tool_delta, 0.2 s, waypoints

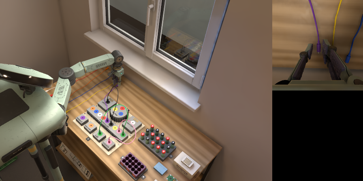R -81 1348 1393, 0 100 0, -74 0 68, 27. Base. Camera 2170, 3 71 70, 100 -4 0

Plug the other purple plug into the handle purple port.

R501503509500500499494 B500500500
